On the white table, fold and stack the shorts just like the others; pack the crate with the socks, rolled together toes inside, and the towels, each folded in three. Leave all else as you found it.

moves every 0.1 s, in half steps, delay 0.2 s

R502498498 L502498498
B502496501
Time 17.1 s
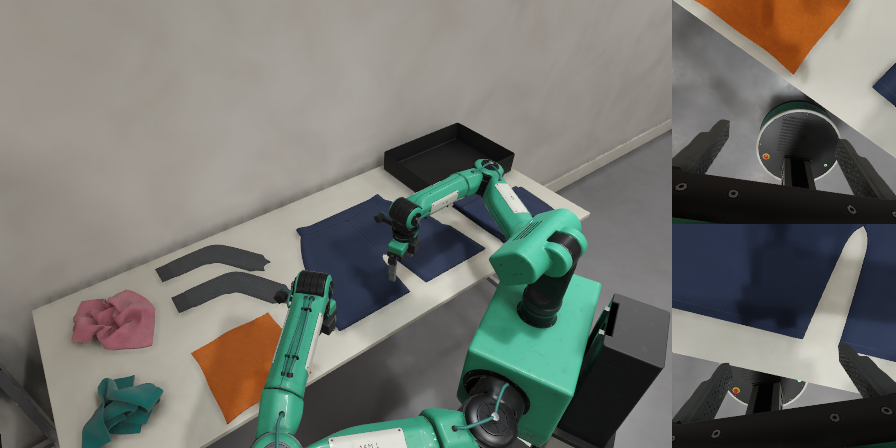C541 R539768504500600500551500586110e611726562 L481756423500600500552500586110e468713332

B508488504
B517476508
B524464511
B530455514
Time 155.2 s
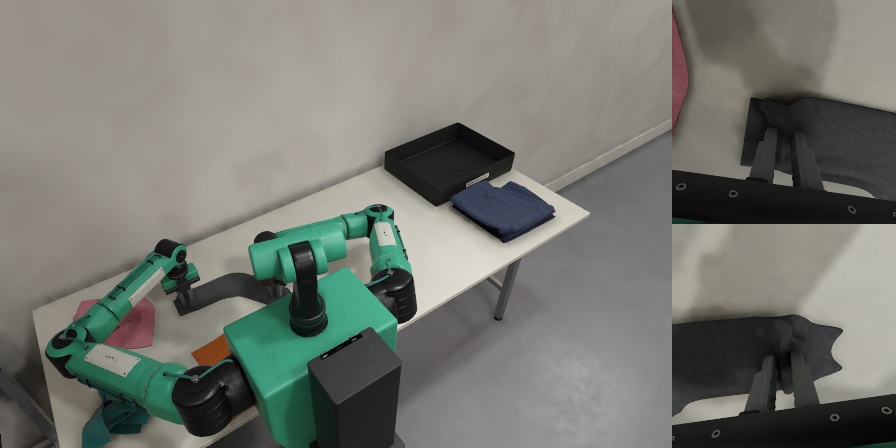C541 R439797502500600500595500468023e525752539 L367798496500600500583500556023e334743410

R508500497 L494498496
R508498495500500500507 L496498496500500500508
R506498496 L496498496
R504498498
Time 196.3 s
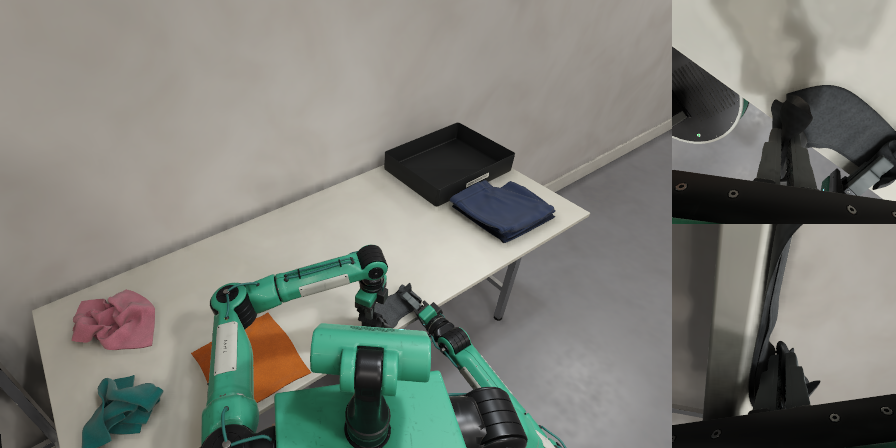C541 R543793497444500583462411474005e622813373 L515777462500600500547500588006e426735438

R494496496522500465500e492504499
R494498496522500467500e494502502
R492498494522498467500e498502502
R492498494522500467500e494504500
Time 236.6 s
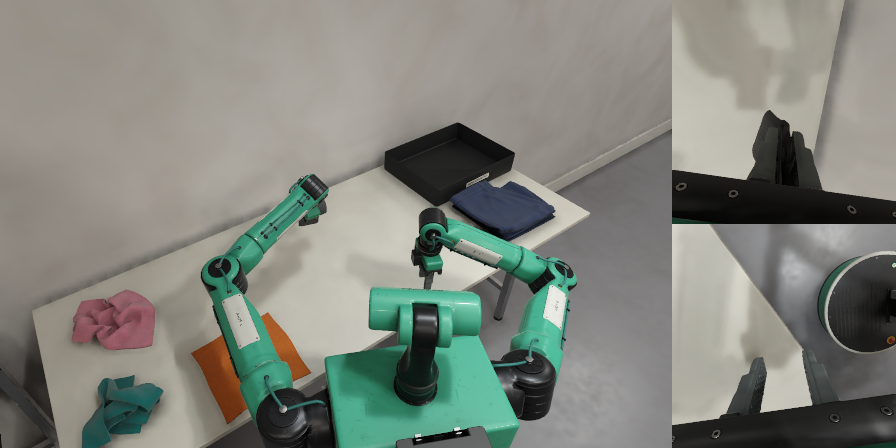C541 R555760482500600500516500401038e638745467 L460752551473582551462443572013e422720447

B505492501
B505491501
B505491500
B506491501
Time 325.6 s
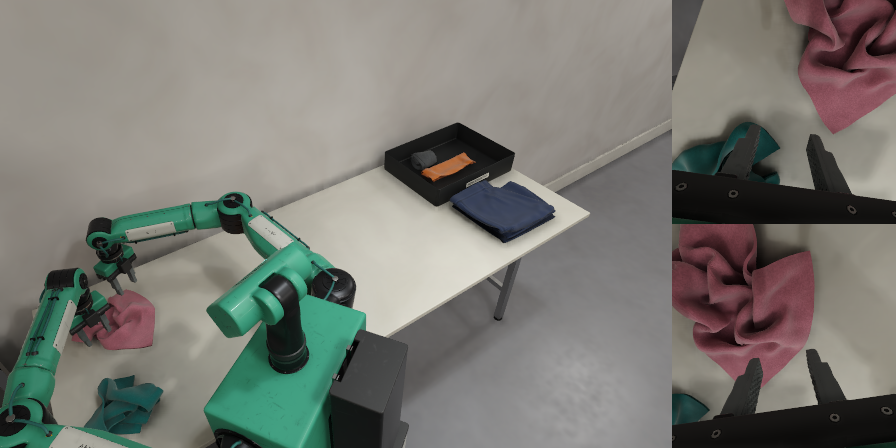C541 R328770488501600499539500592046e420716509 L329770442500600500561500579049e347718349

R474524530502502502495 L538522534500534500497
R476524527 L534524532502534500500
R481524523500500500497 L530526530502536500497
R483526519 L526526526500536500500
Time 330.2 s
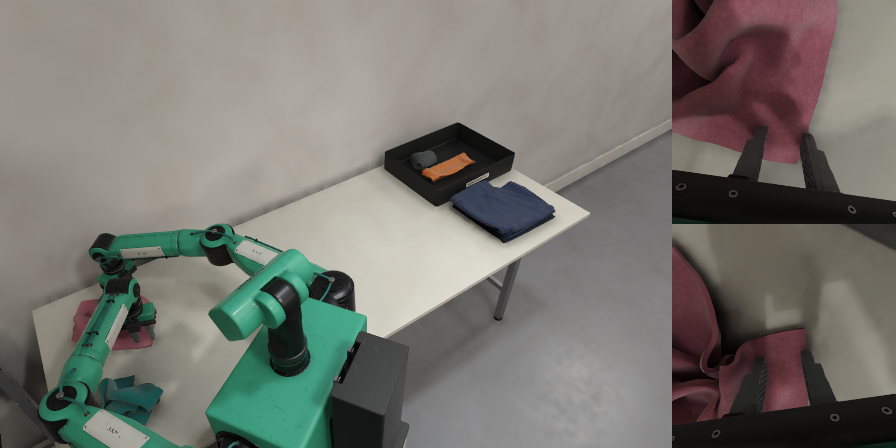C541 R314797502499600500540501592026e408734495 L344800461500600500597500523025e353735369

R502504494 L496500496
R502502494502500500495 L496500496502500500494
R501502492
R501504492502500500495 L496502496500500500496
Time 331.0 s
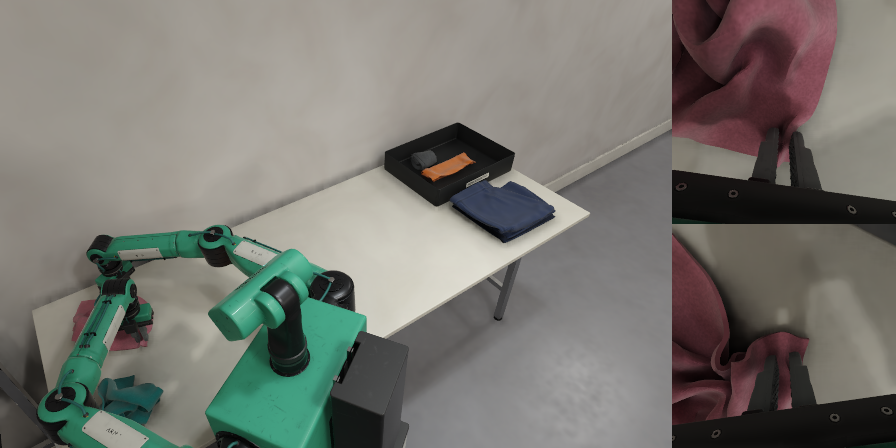C541 R313797501500600500540500592012e407734494 L342800460500600500597500523012e353736368

L496502496
R503504492 L496502496
R501504492 L496502496
R501504492 L496502496
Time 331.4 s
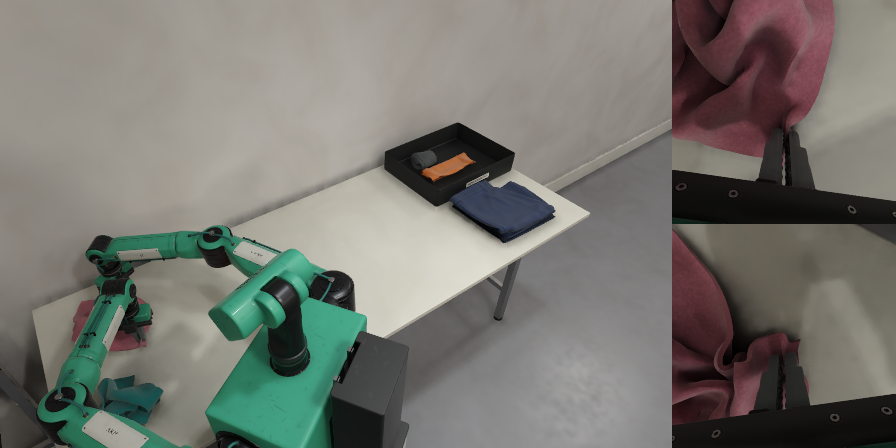C541 R313797500500600500540500592004e406734493 L341799460500600500597500523004e353736368

L496502498500500500490
R502504494 L498502498
hold
hold
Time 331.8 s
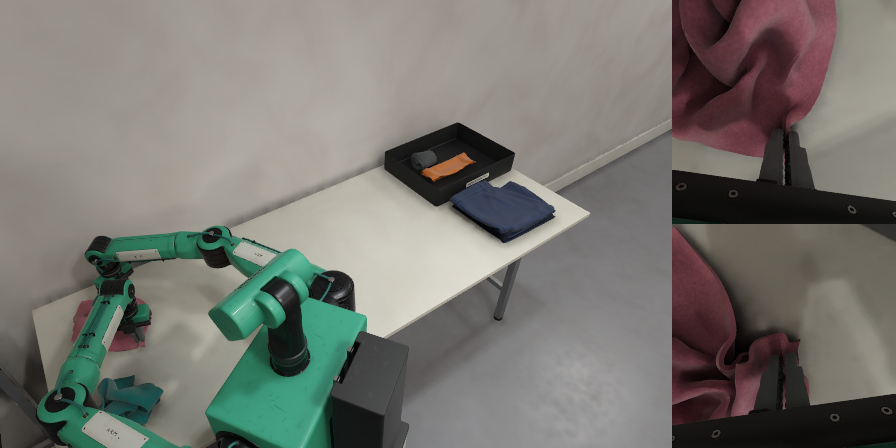C541 R313797499500600500540500592004e406734493 L341799460500600500597500523003e353736368

R502492498500508500500 L504488496500498500500
R502478502500516502500 L506476496500496500500e500482502
R504468504498520502500 L508466495498494502500
R508462504498520502500 L508462495
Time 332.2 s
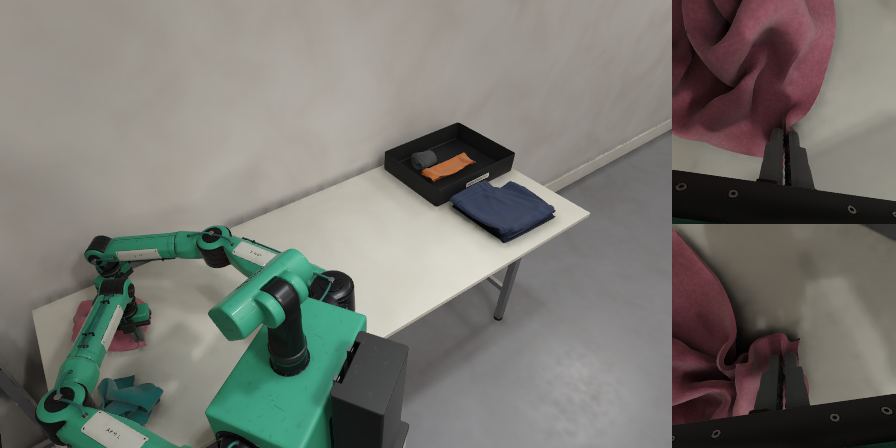C541 R312795500500600500544500590004e406733493 L341798460500600500597500525003e353734367

R510460505500520502500 L510462495500496502500
R512460507500518502500 L508460495500494502500
R514460507498518502500 L508458495500494500500
R516458507498520502500 L506458494498494500500
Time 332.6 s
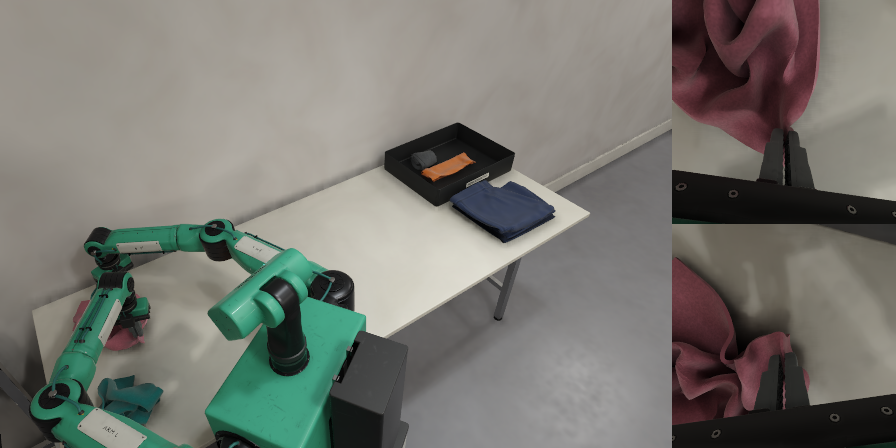C541 R314788501498600499557502582004e409729497 L342790459498600499596502528003e352729367

R516456507500520500500 L506458494498494502500
R516456507500520500500 L508456495
R517452509498522504500 L508454495500502504500
R522450507496526506500 L506450494500508506500e502470498
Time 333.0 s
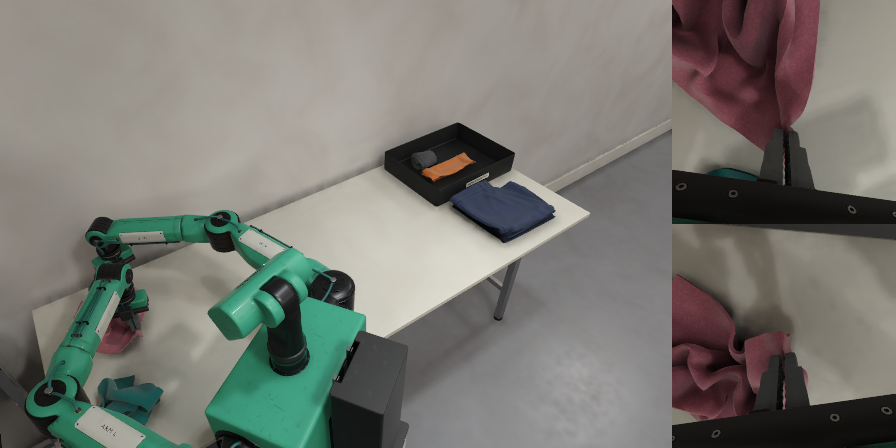C541 R316781503498600499566503575004e411726500 L343783459497600498595503531003e352726367

R527448510496528508500 L506446492497510508500e504464500
R531444512497530508500 L506444492497510508500e504466498
R537442512497530508500 L506442492497512508500e506466500
R539438513496528508500 L504440492497512508500
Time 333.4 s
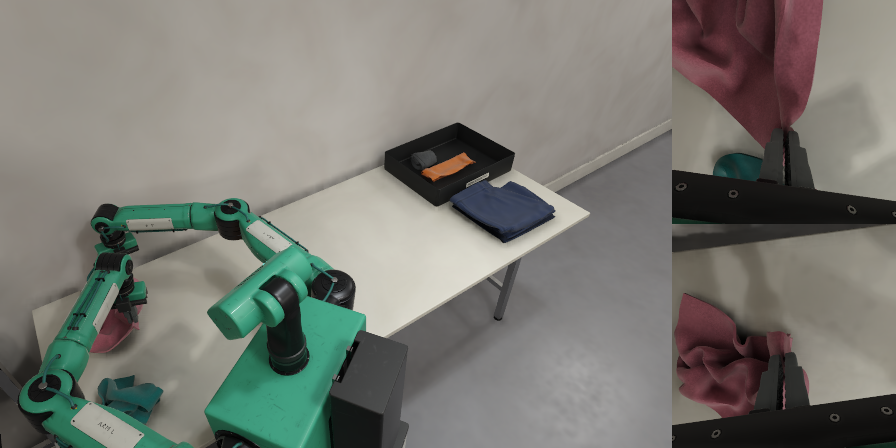C541 R322769506492600497581508559004e420719510 L345771458492600498597508525003e353718366

R541440513496528506500e544470531 L506440492497512508500
R543438513496528506500e544466529 L506438492499512508500
R545438511496528506500e546474529 L506438492499512510500
R545440511496528508500 L504440492497512510500
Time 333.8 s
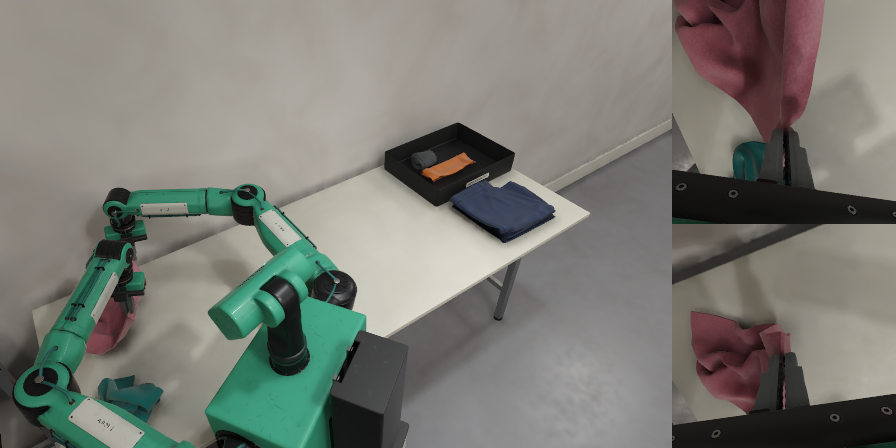C541 R329758509487599497589513543004e428714516 L346760457487599497598513517003e353712365

R545442511497530508500 L506442494497514508500
R543444511497528508500 L506444494497514508500
R542446509497526508500 L506446494499514510500
R542446507499524510500 L506446494501516512500
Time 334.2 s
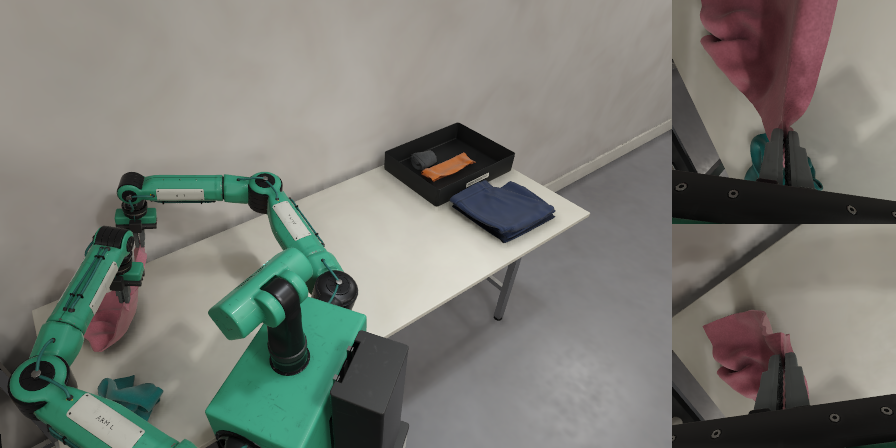C541 R338747512480598498595520523004e440709523 L347748456481598498598519508003e355704365

R544446505501522512500 L508448497503518512500
R544448503501522512500 L508448497501518512500e508468493
R544448503501522512500 L508448497501518512500
R546448501501522512500 L508448499501518512500
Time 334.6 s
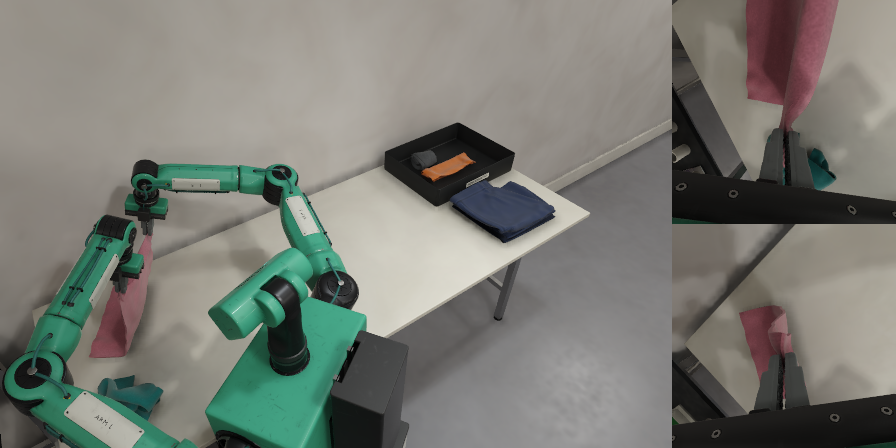C541 R348735513471596502596529504004e454704529 L348736456472596502596528495003e357696363

R548448499501522512500 L508450499503518512500
R548450497501522512500 L510450499503518514500
R550450495501522512500 L510452499501518514500
R553452493501522512500 L512452501501518512500
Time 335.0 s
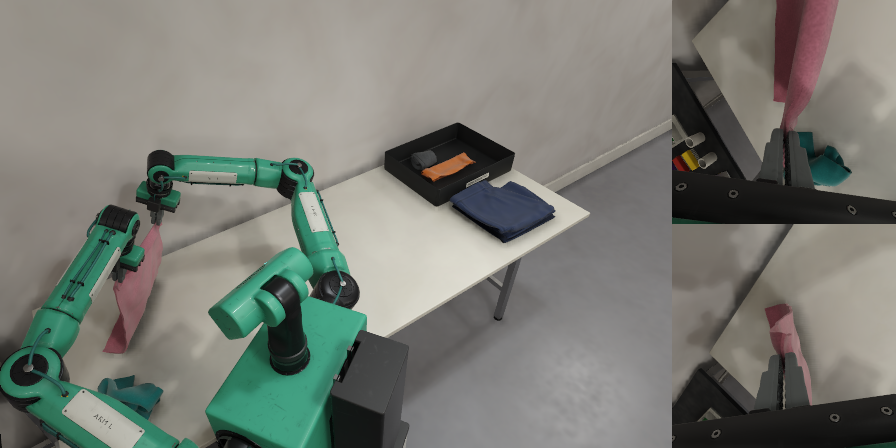C541 R358724514463593507592537490004e464702532 L350726456464593508592537484003e358691361

R553452493501524512500 L512452501501518512500
R553452493501524512500 L512454501503518512500e510474493
R553452491501522512500 L510454501503518514500
R551456489501520510500e538488502 L510456501501516512500
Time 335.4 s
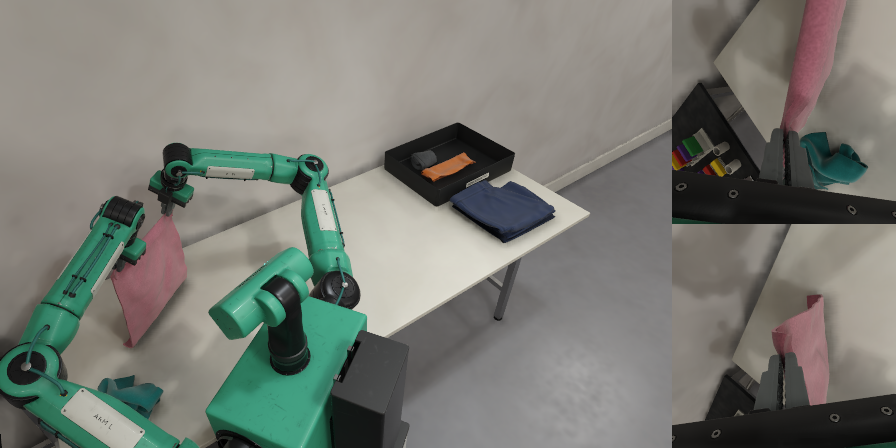C541 R367716513457590513586545476004e472701534 L352717457458590514586544474003e360687360

R533472492502514506500 L508472499501510508500
R514488497
L498498496
hold
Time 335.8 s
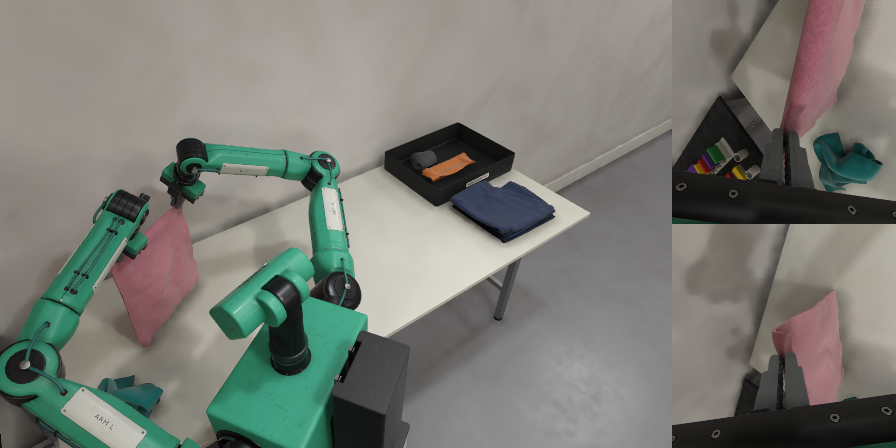C541 R376709511454586519580550467004e480699534 L354710458454586519580550467003e361682358

hold
L502498496
hold
hold
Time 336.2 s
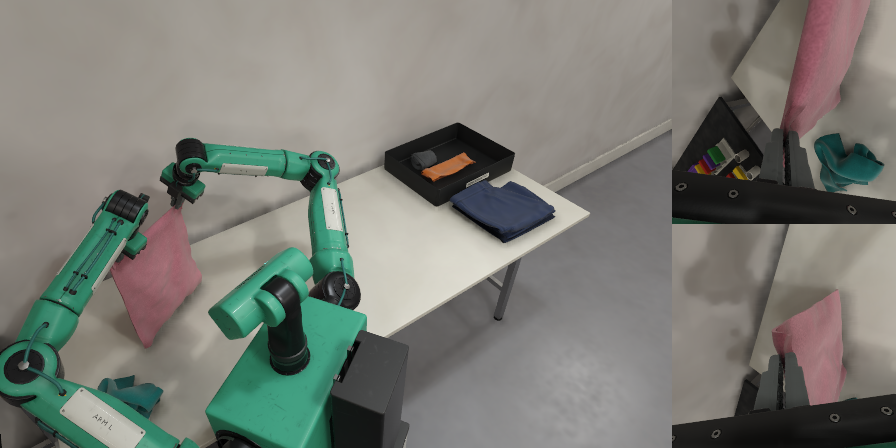C541 R375709511454587519580550467004e480699534 L353710458454586519580550467003e361682358

hold
hold
hold
hold
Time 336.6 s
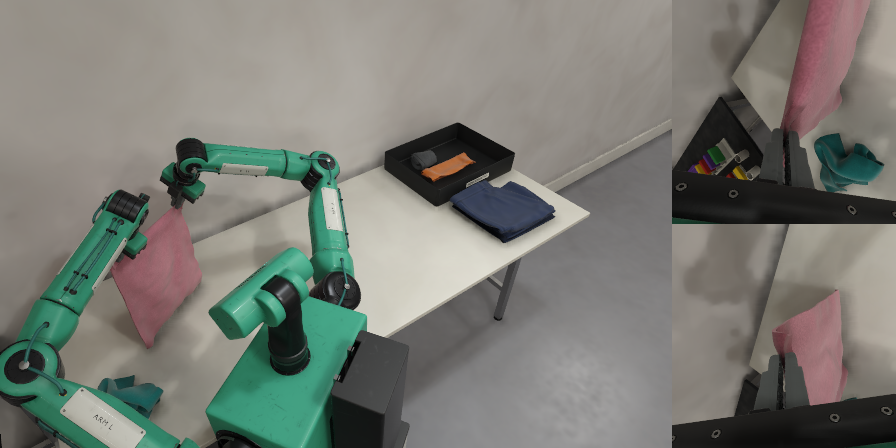C541 R375709511454587519580550467004e480699534 L353710458454586519580550467003e361682358

hold
hold
hold
hold
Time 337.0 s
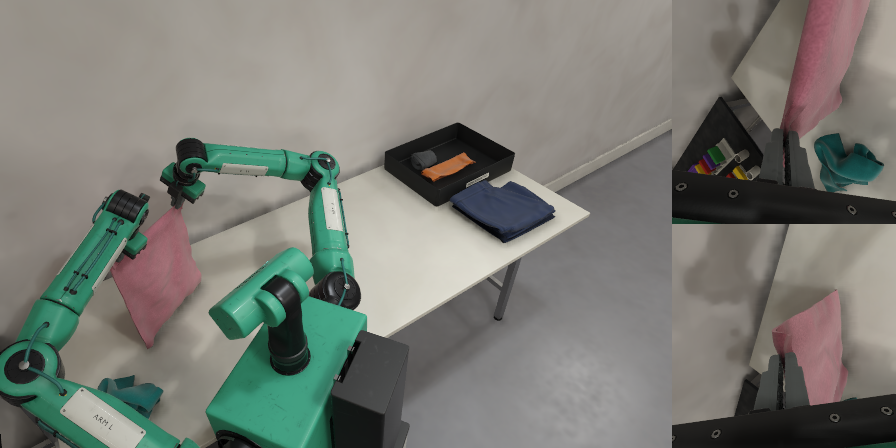C541 R375709511454587519580550467004e480699534 L353710458454586519580550467003e361682358

hold
hold
R502486498502500502500 L500488496500500502500
R502474498502500504500 L502476494502500504500
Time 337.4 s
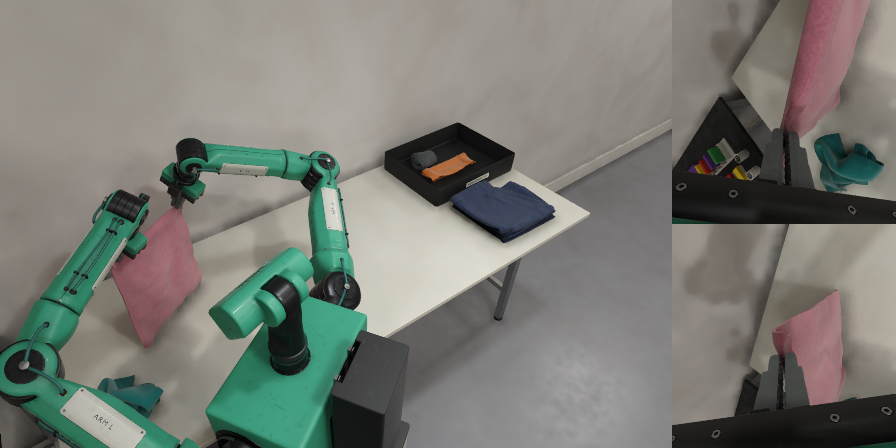C541 R375709511454587519580550467004e480699534 L353710458454586519580550467003e361682358

R502466498504500506500 L504468494502500506500
R504466498504500506500 L502466494502498506500
R504468498504500506500 L500468494502498506500
R502468500 L500470494502500506500
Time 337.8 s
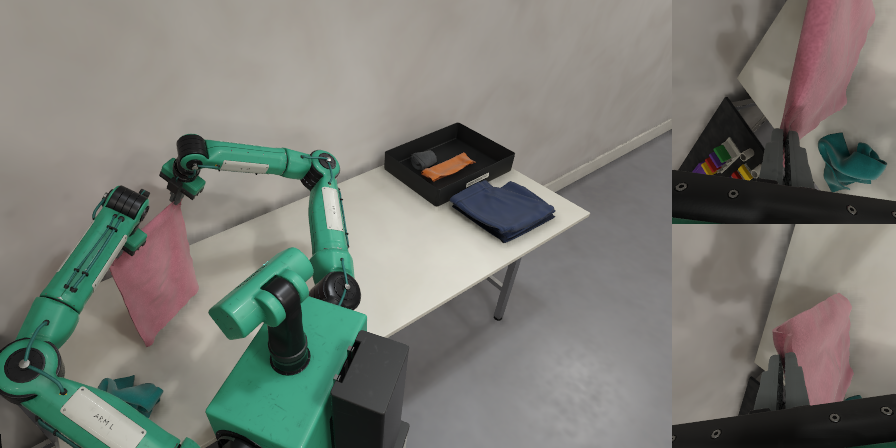C541 R376704511451585520578553468004e480698534 L354705458451585520578553467003e363679358

R502468500504500504500 L500470494504500506500
R502468498504500506500 L500470494504498506500
R502478498 L500480494
hold
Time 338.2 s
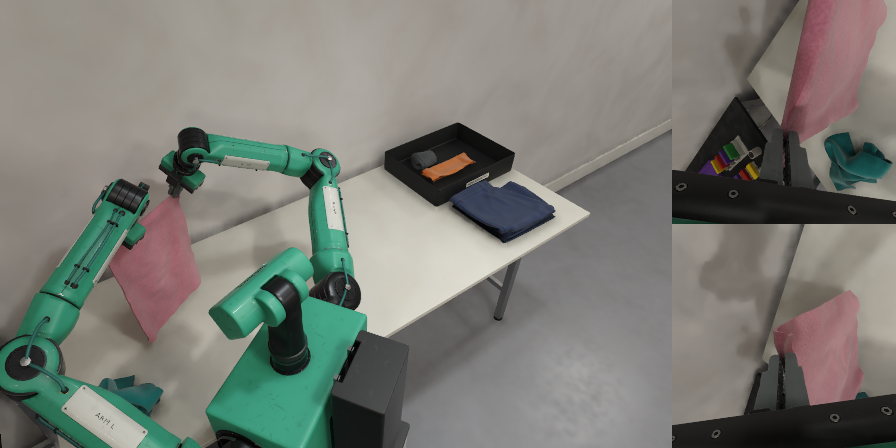C541 R376698511448582522576557468004e480696534 L354699458448582522576557469003e364677357

hold
hold
hold
hold
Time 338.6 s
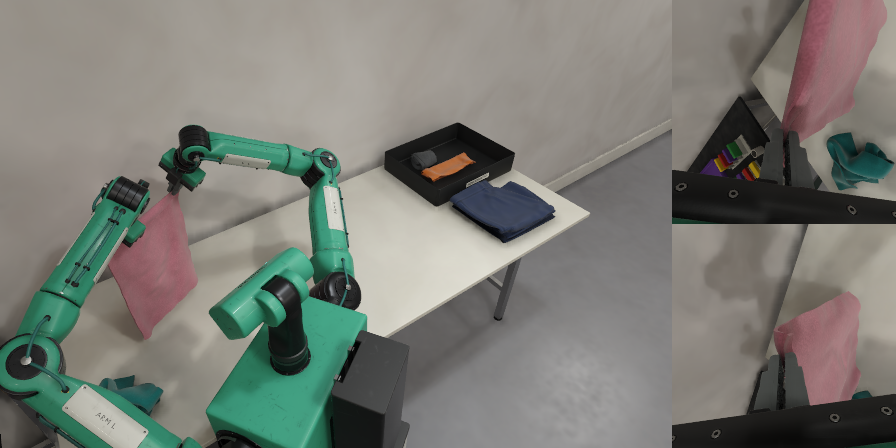C541 R376697512447582522576557468004e480696534 L354698458447582522576557469003e365676357

hold
hold
hold
hold
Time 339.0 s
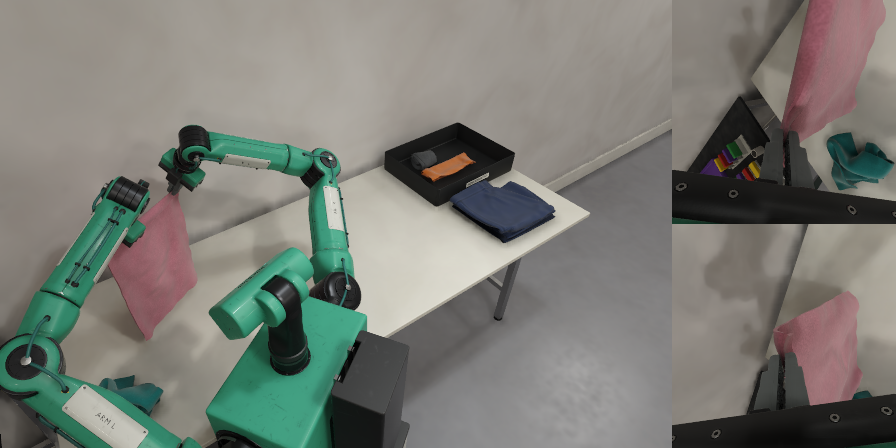C541 R376697511447582522576557468004e480696534 L354698458447582522576557469003e365676357

B499499499
B495494492
L502498496 B487486479
B478478466
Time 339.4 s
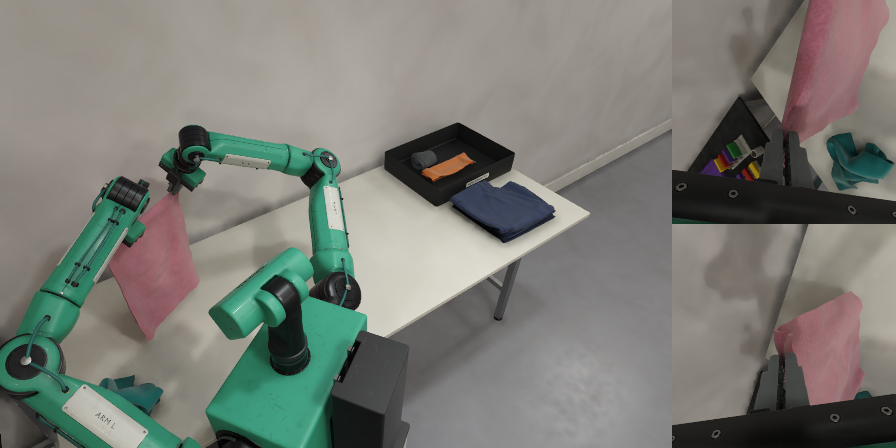C541 R376697512447582522576557468004e480696534 L354698458447582522576557469003e365676358

R516496507 B470470454
B463463443
B458458434
B454456429
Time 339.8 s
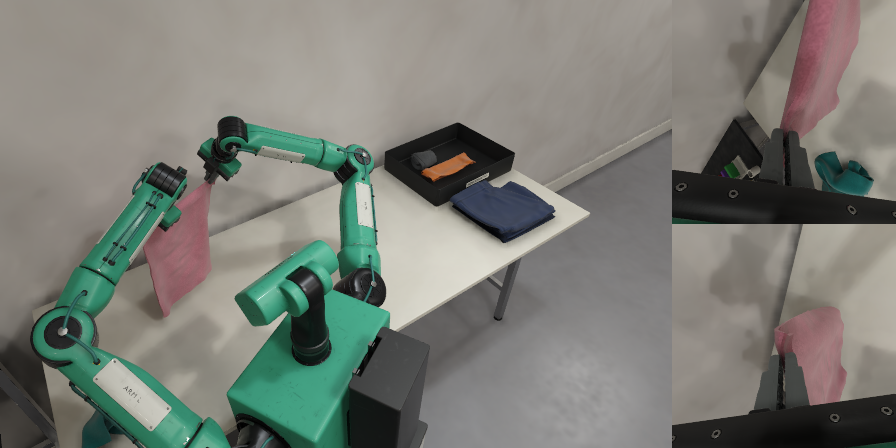C541 R405697528450582528572557460004e506696538 L377698477450582528572557461003e375676373

B452454426
B451453425
B453454427
B456458432
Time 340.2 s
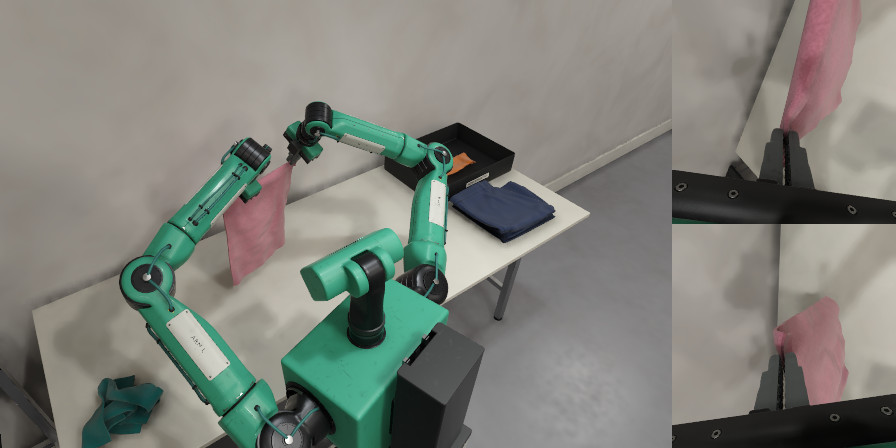C541 R472697552457582538560557445004e578696537 L433698509458582539561557445003e409676411

B462462440
B468467449
B475474460
B483483473
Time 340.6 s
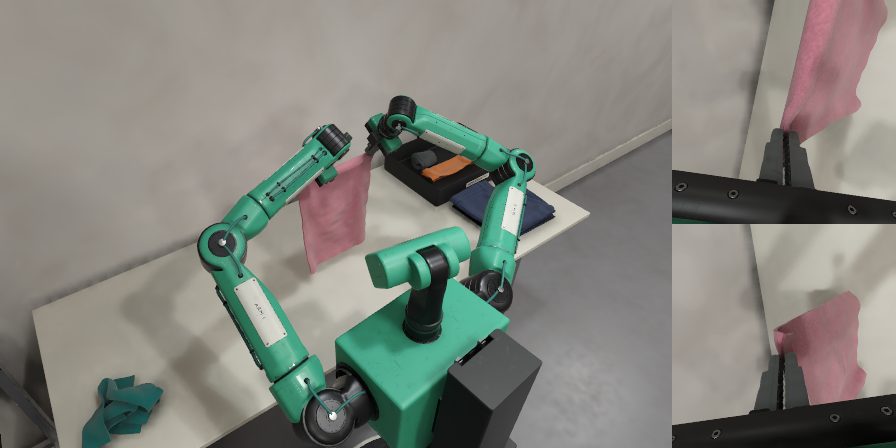C541 R526697559465582545550557435004e626696526 L480698523465582546550558435003e438676431

B492492487
hold
hold
hold
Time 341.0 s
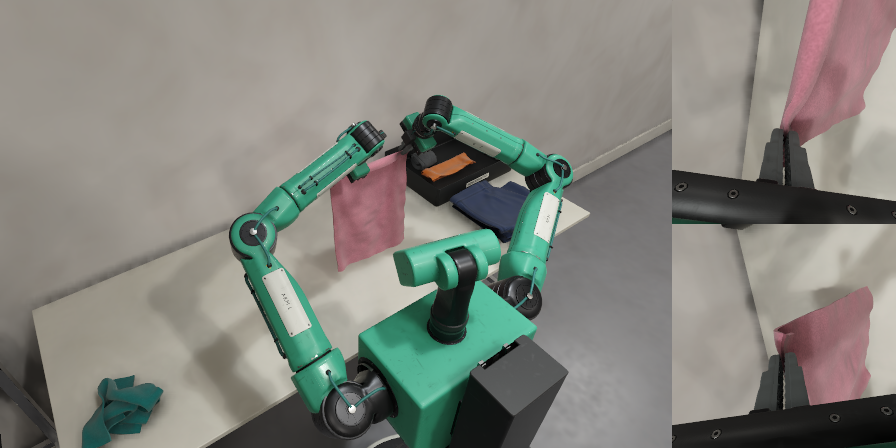C541 R541697559467582547546557432004e639696521 L493698526467582547547558433003e447676436

hold
hold
hold
hold
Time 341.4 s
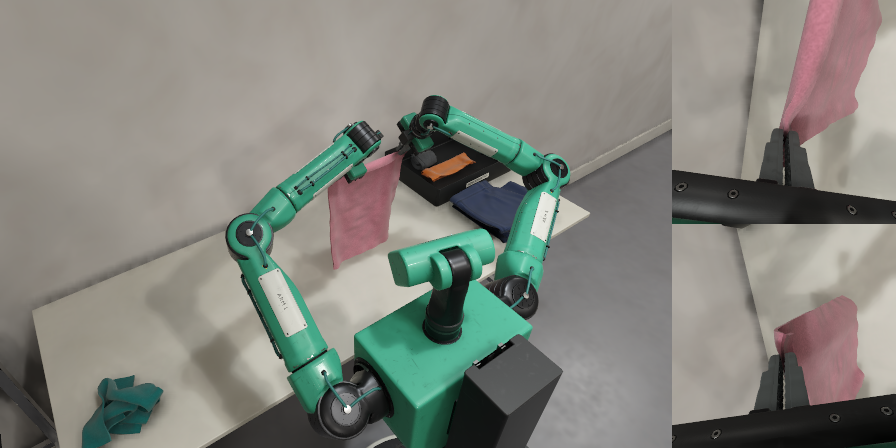C541 R540697559467582547546557432004e639696521 L493698526468582547547557433003e447676436

hold
hold
hold
R500498496
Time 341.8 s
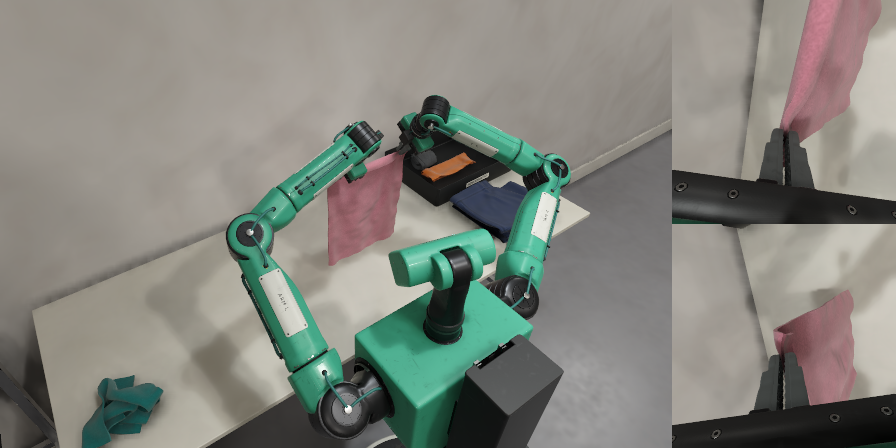C541 R540697559467582547547557433004e639696521 L492698526468582547547557433003e447676436

L500498496
hold
hold
hold
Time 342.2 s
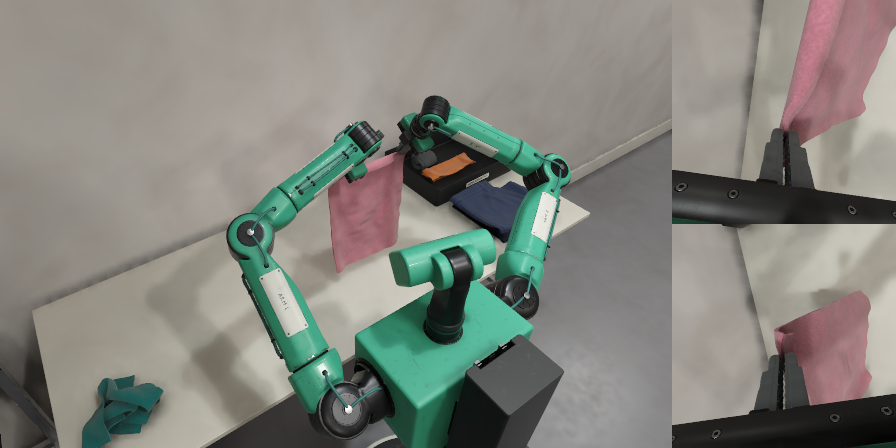C541 R540697559467582547547557433004e639696521 L492698526468582547547557433003e447676436

hold
hold
hold
hold
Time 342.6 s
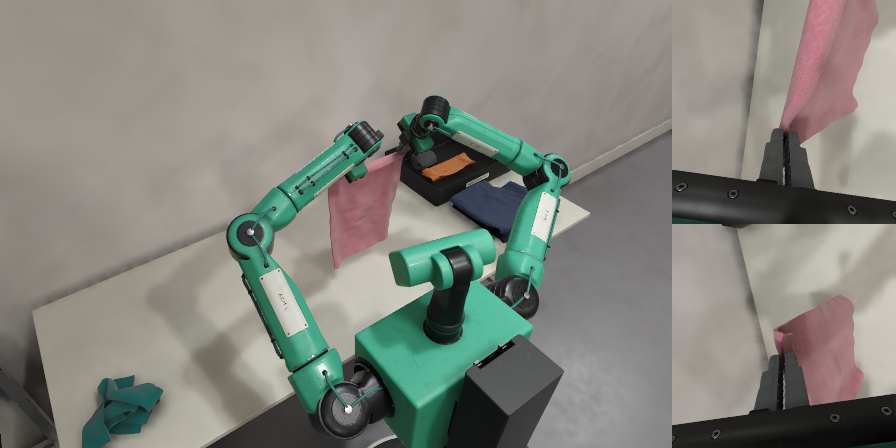C541 R540697559467582547547557433004e639696521 L492698526468582547547557433003e447676436

hold
hold
hold
hold
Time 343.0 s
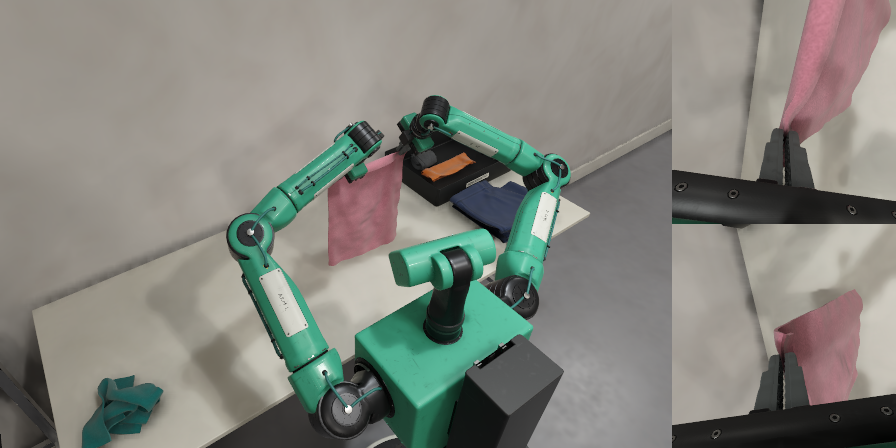C541 R540697559467582547547557433004e639696521 L492698526468582547547557433003e447676436

hold
hold
hold
hold
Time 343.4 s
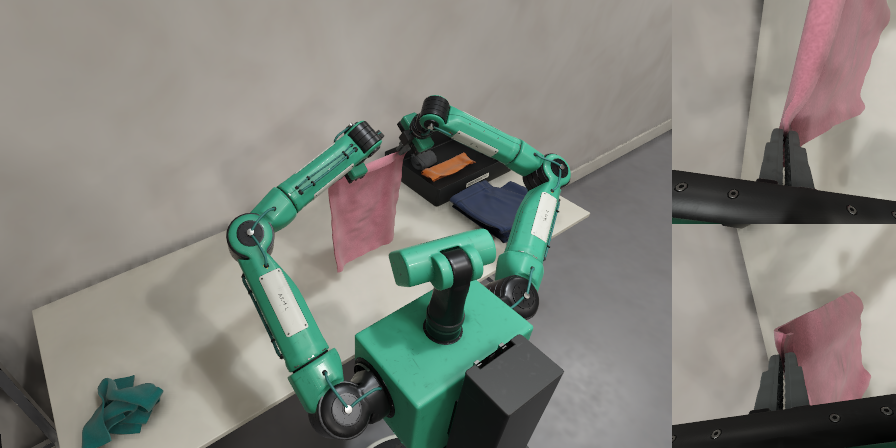C541 R540697559467582547547557433004e639696521 L492698526468582547547557433003e447676436

hold
hold
hold
hold
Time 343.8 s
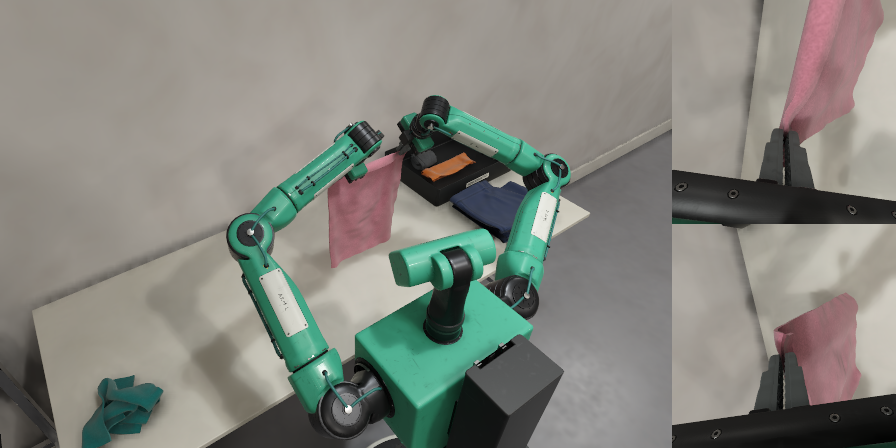C541 R540697559467582547547557433004e639696521 L492698526468582547547557433003e447676436

hold
hold
hold
hold
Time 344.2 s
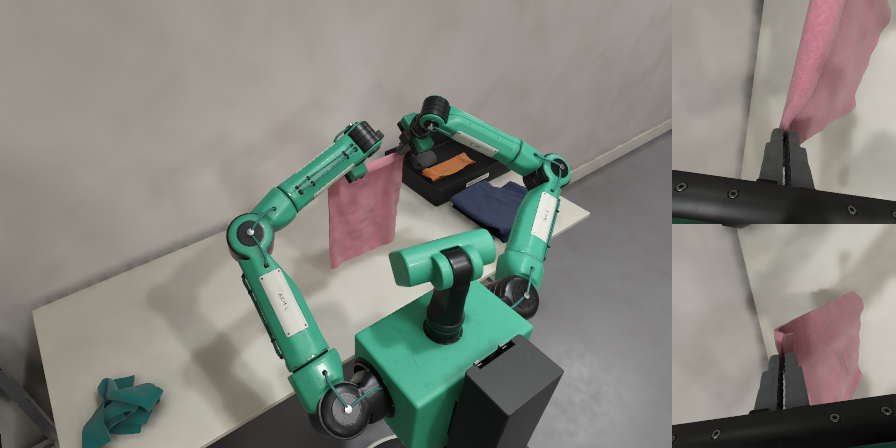C541 R540697559467582547547557433004e639696521 L492698526468582547547557433003e447676436

hold
hold
hold
hold
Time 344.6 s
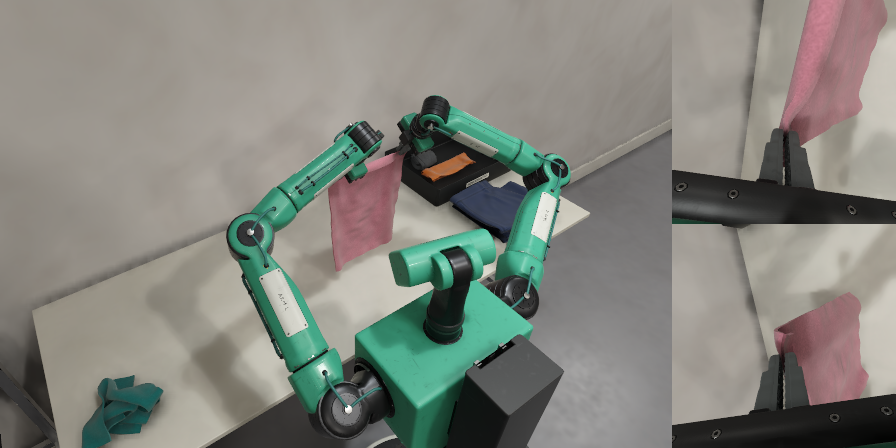C541 R540697559467582547547557433004e639696521 L492698526468582547547557433003e447676436

hold
hold
hold
hold
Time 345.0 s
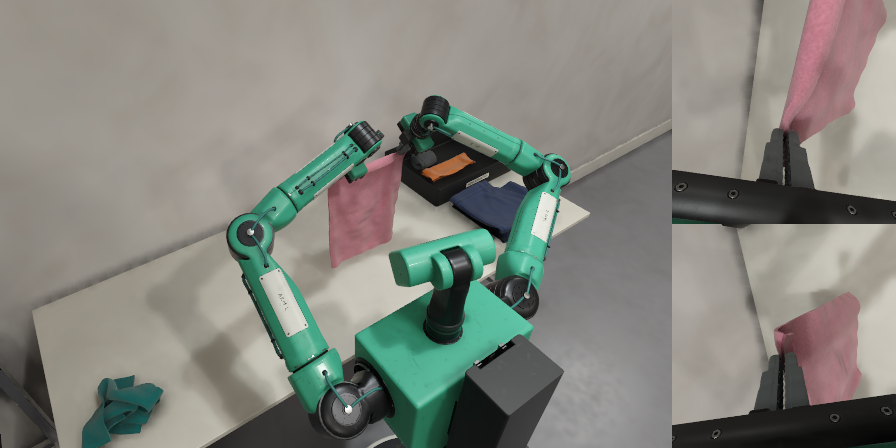C541 R540697559467582547547557433004e639696521 L492698526468582547547557433003e447676436

hold
hold
hold
hold
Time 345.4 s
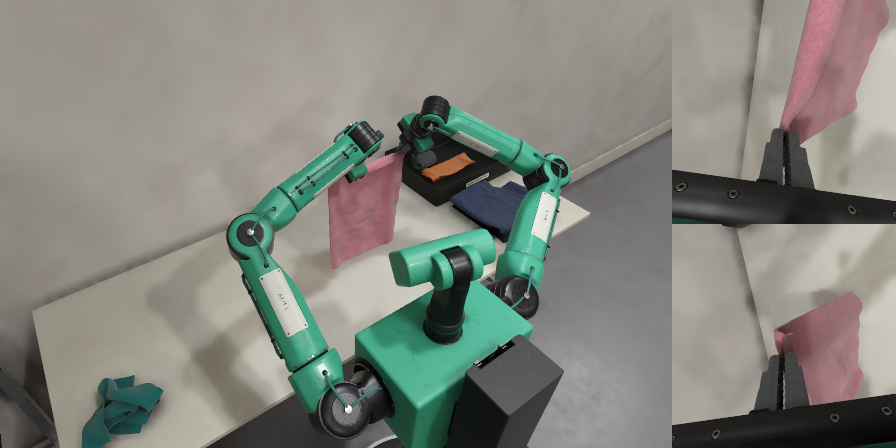C541 R540697559467582547547557433004e639696521 L492698526468582547547557433003e447676436

hold
hold
hold
hold
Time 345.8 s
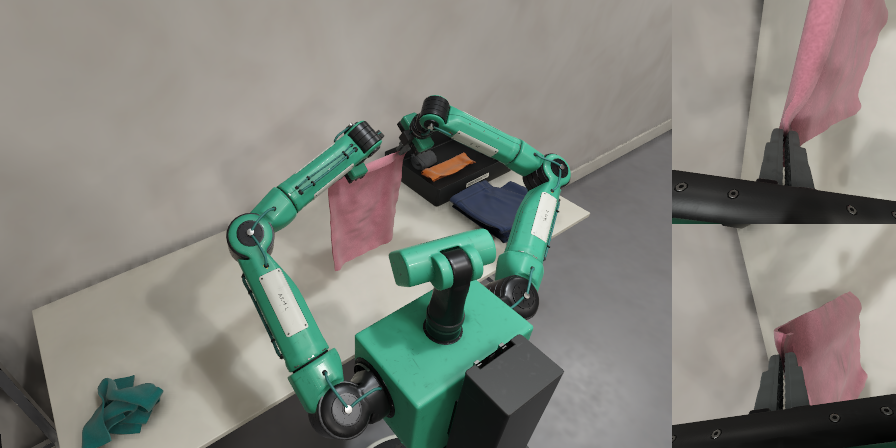C541 R540697559467582547547557433004e639696521 L492698526468582547547557433003e447676436

hold
hold
hold
hold
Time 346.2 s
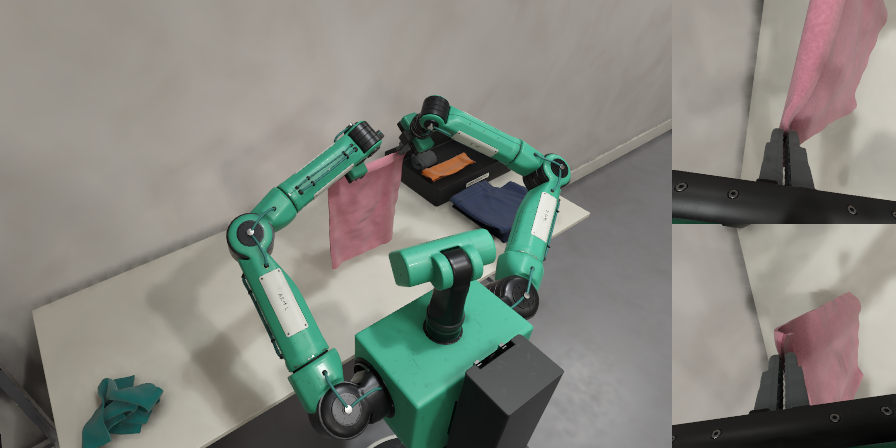C541 R540697559467582547547557433004e639696521 L492698526468582547547557433003e447676436

hold
R494498500 L490498497
R486498501 L480498499
R476498502 L470500502
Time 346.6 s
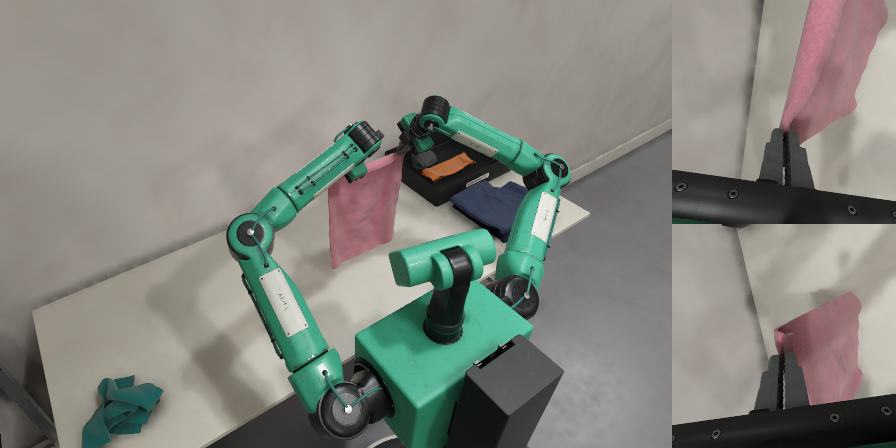C541 R540697559467582547547557433004e639696521 L492698526468582547547557433003e447676436

R468500504 L464502504
R457502507 L456502505
R449502511 L445502509
R437504512 L431504512
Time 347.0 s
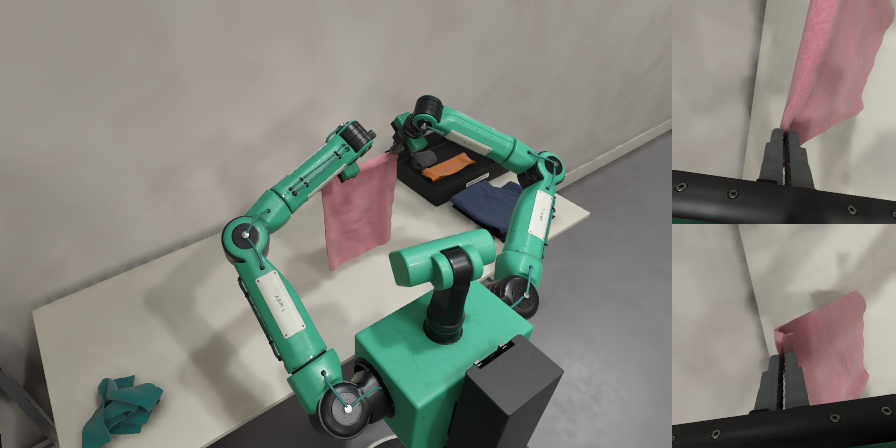C541 R533697561467582547547557433004e633694523 L485698528468582547547557433003e443678435

R425504515 L421506515
R417504517 L413506514500500502500
R415506519 L411506516e473516488
R419506517 L415504515e477514488
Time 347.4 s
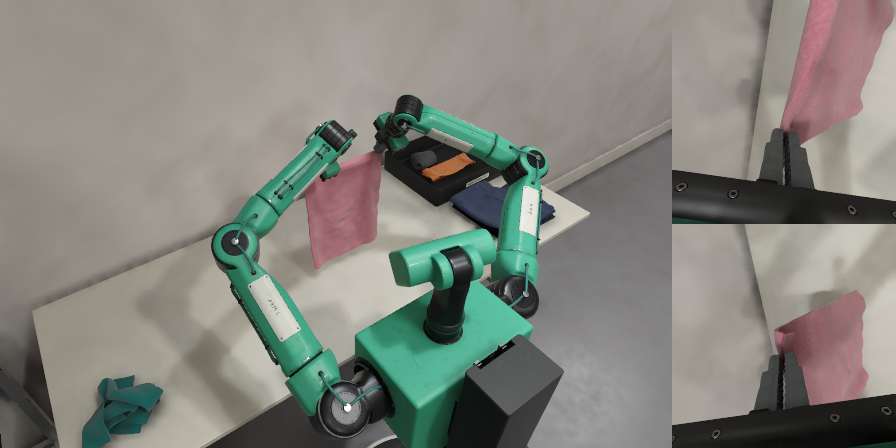C541 R518698564467582547547557432004e620692526 L470700531468582547547557433003e437682432

R425504515 L421504513e480514493
R431502514 L427504511
R433502514 L429502512
R433502514 L429502512
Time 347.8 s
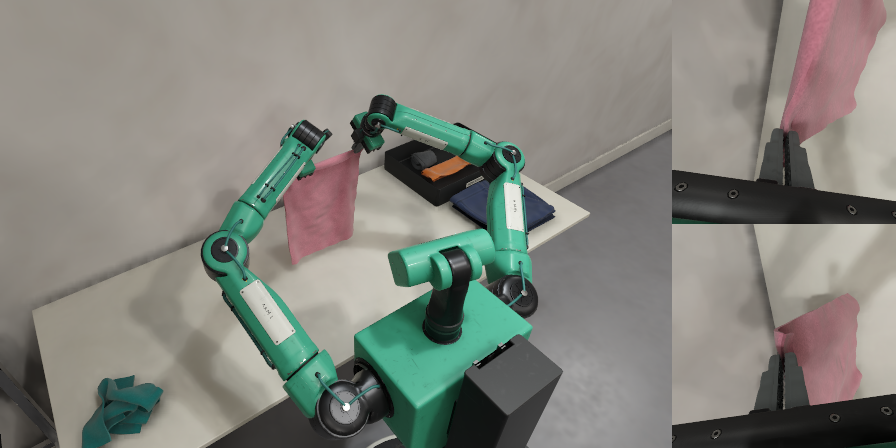C541 R504700568468582547547557432004e609690527 L456701535468582547547557433003e433684430

R433502516 L429502512
R433502516e428492493 L429502512
R435502514 L429502512
R441500512 L435500510
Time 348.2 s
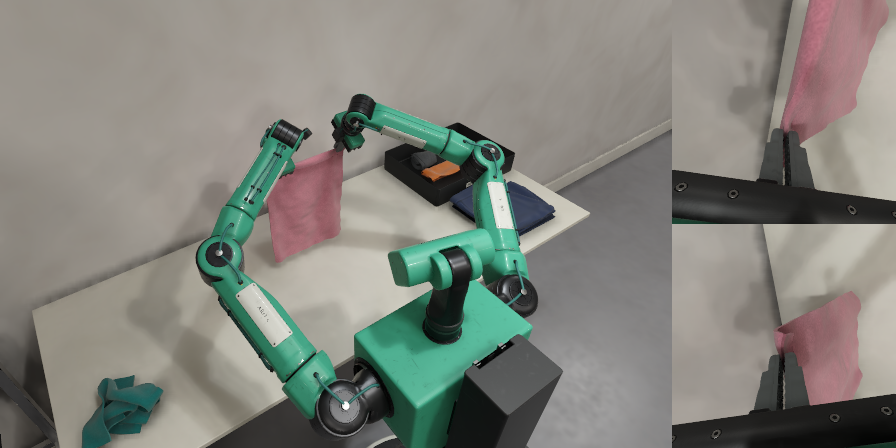C541 R487701572467582547547557432004e592688527 L440702539468582547547557433003e430687429

R445500511 L439500508
R453502511 L449502507
R461502510 L458504505
R474502506 L468504504
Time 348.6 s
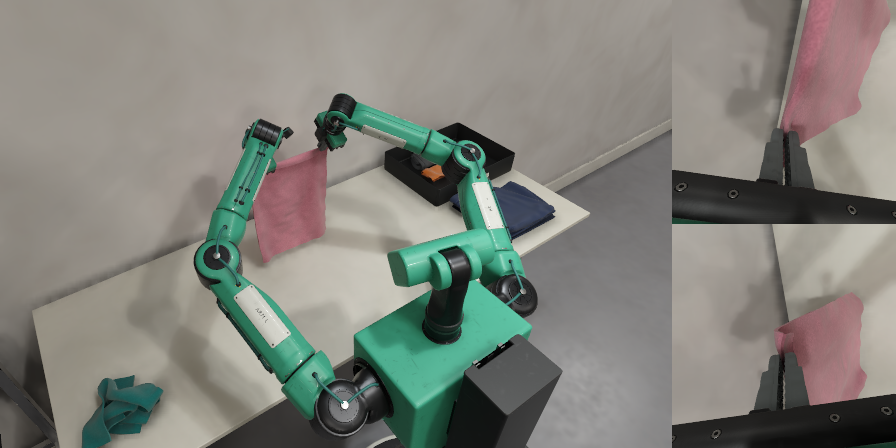C541 R475701574467582547547557432004e579688525 L428702542468582548547557433003e428690430

R486504503 L480504501
R496508498 L492508496
R504512494 L499512490e494504498
R511518491 L503518486e490504493
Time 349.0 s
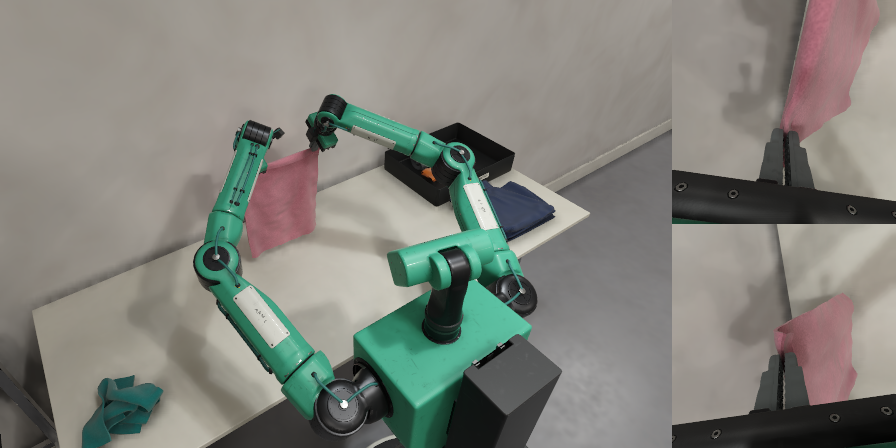C541 R471703575467582547547557433004e575688525 L424704543468582548547557433003e428691430

R513522485 L507522484
R515528483 L511526481
R517530479 L512530477
R522532473 L516532471
